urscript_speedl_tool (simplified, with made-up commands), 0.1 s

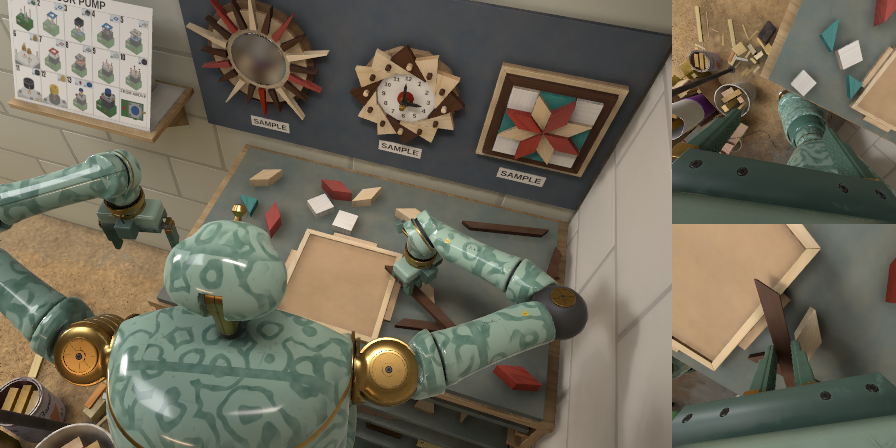R 189 1041 627, 1 100 0, 79 -1 61, 20. L -379 859 614, 0 100 0, 100 0 -8, 110. Base. Camera 1136, 1 79 61, 100 -1 0

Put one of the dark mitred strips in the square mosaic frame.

right: speedl(in_tool([0.122, -0.198, 0.000, -0.01, -0.02, -0.62]), a=5)
right: rq_move(255)
left: speedl(in_tool([0.000, 0.000, 0.000, 0.00, 0.00, 0.00]), a=5)
left: rq_move(0)
set_base([0.000, 0.000, 0.00])
